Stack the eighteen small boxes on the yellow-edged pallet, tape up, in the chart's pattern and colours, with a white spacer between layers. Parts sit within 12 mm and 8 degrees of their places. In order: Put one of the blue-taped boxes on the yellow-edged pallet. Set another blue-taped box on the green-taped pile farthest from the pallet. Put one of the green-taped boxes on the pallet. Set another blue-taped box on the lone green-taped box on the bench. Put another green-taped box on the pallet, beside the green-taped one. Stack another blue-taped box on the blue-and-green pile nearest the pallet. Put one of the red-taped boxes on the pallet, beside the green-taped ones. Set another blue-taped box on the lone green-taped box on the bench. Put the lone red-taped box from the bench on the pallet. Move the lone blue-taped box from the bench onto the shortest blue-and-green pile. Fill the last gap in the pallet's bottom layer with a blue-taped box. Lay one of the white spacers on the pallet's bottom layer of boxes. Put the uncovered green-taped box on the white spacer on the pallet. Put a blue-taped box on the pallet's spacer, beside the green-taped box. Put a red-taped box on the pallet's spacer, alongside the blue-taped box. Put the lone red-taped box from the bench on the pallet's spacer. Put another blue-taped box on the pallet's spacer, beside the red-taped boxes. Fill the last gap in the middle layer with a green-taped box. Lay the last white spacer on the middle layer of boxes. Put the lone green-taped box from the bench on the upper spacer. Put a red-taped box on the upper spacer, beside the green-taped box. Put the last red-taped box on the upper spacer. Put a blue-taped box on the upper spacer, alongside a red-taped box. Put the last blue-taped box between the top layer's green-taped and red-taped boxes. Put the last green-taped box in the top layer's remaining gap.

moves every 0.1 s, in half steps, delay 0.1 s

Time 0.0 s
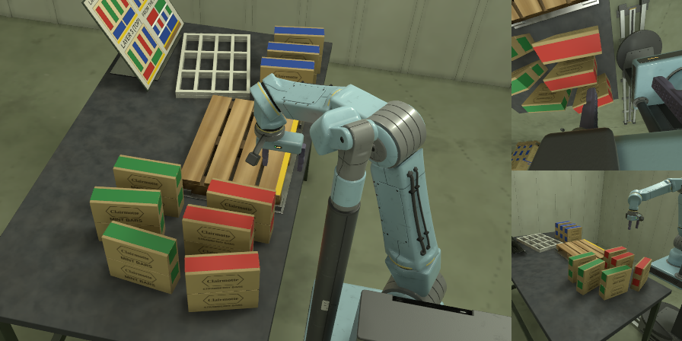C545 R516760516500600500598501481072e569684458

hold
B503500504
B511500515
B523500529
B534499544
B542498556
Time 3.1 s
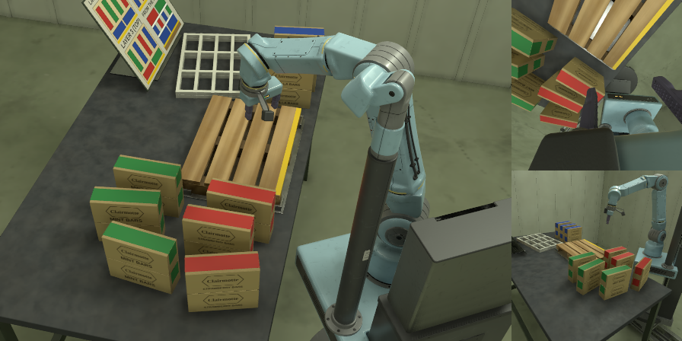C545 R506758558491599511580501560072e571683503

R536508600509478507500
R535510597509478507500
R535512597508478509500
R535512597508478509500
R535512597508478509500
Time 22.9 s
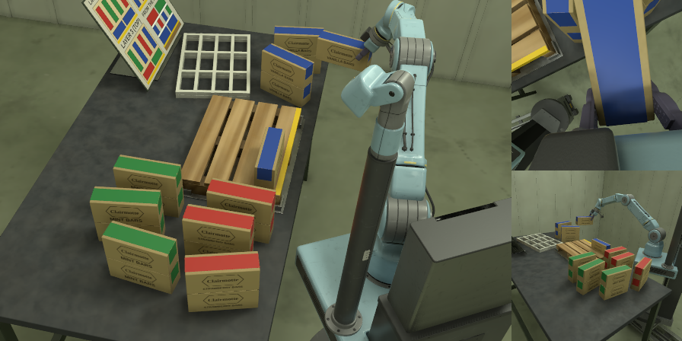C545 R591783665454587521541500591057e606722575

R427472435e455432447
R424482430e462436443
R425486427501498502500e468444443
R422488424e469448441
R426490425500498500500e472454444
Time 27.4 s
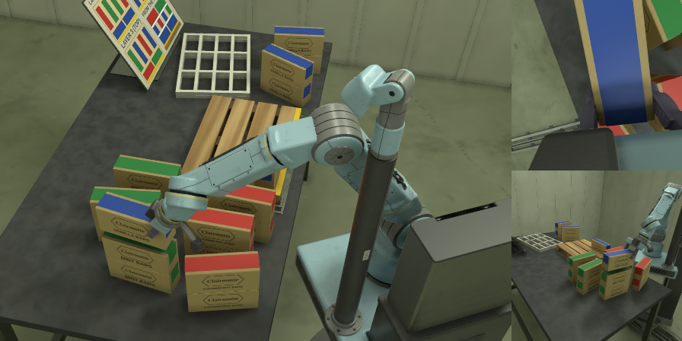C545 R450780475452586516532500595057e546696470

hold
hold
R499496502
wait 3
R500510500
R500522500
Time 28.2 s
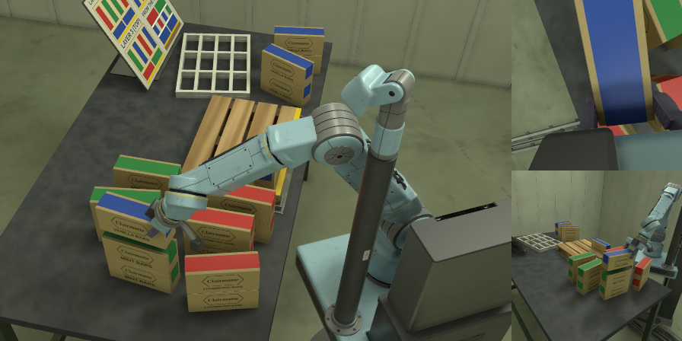C545 R450779475452586516532500595057e546696470

R500526500
R502522501
R502512501
hold
R500498500
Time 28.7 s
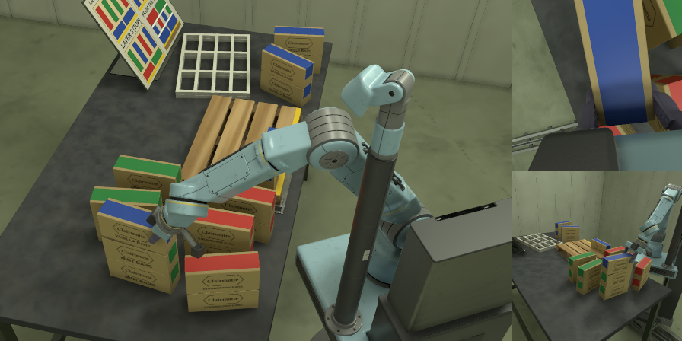C545 R450785475453587516532500595057e543697469

hold
hold
hold
R500500500500500500515
hold
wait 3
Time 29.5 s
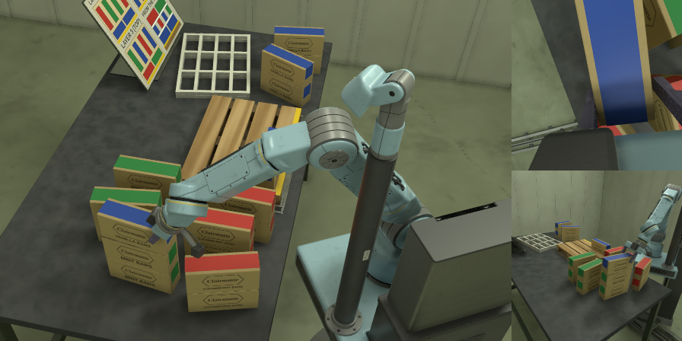C545 R450785475453587516532500595072e543697469

hold
R498488499
R497468495
R498440493
R499416496
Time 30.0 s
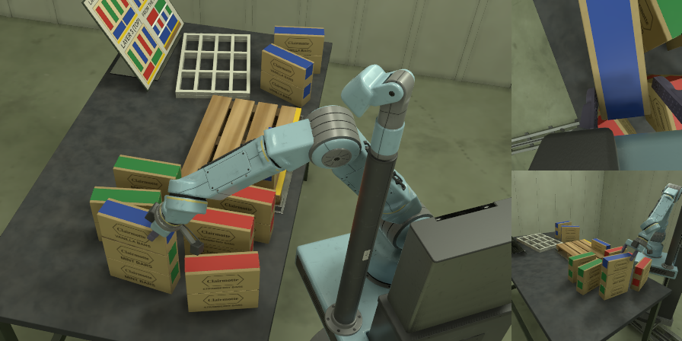C545 R449778474453587516532500595072e546696470

R496414520499498496500
R492438556496496486500
R486470585493496481500
R484492599492494477500
R485508602492494477500
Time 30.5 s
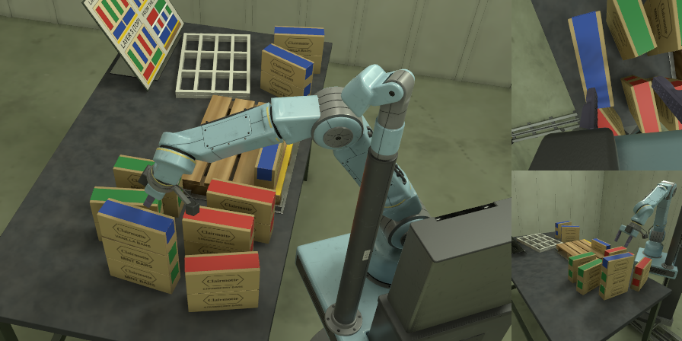C545 R447764487461591512530500595072e546693479

R484516606492494477500
R485524602494492477500
R485530602495492476500e443546554
R486536600494494477500e441554552
R488542594493494479500
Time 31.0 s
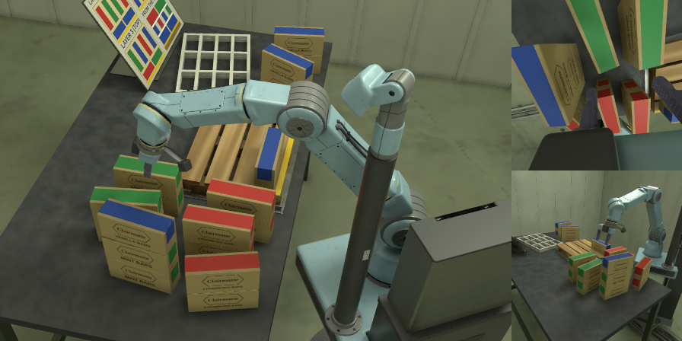C545 R443770516482598504523500597072e532702496

R488552592495496480500
R488564584497496480500
R490570566498496485500
R493568538498498491500
R499550518
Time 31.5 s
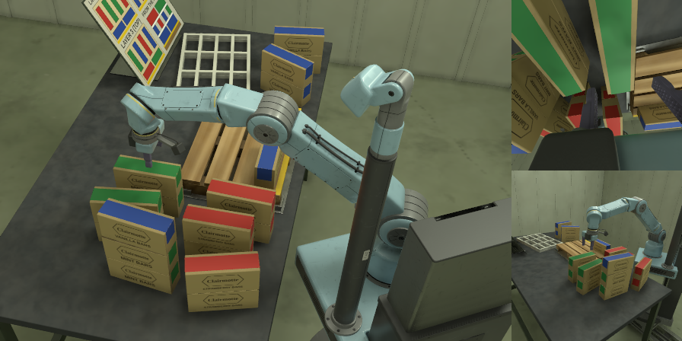C545 R441786538499600500520500598072e518720510

R498524506
R500502500500500500500
hold
R500500500
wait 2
R500520500
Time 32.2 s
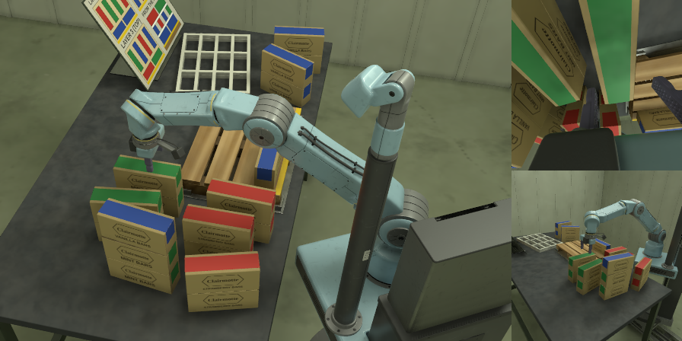C545 R440791539500600500519500598072e516724512

R499540498
R498550499
R501546502
R502540507
R502532507
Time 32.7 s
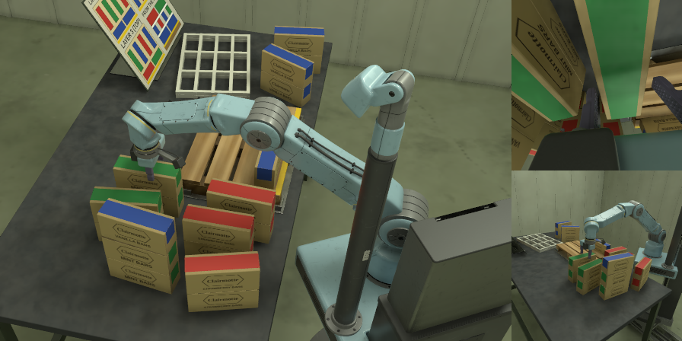C545 R440802539500600500519500598072e514727513

R501518504
R499506502
hold
hold
R500500500500500500460
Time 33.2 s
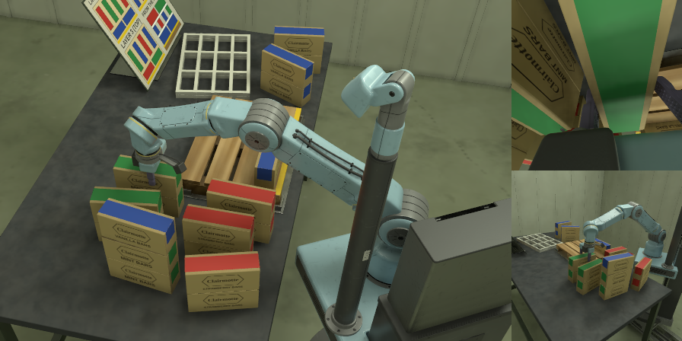C545 R440805540500600500519500598072e513728514

R500500500500500500460
R500500500500500500460
R500500500500500500460
R500500500500500500490
R500500500502500501490
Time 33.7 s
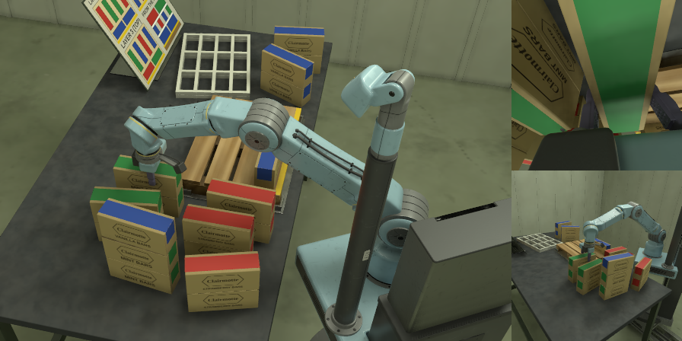C545 R440805540500600500519500598057e513728514

R503496503502500501490
R514484516
R529470535500502500500
R546466559
R560470573
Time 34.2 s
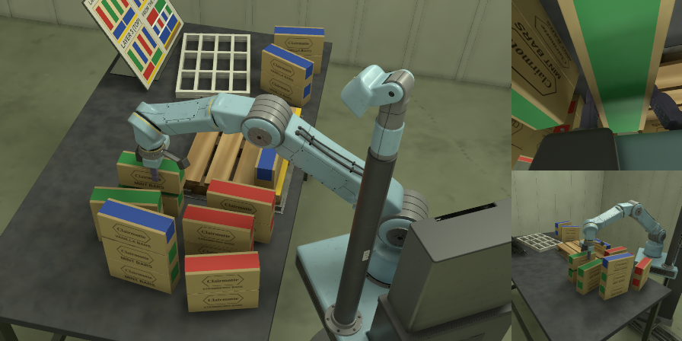C545 R444802543500600500520500598057e516725515

R567478579
R565484579
R564490581
R568492582
R569494580
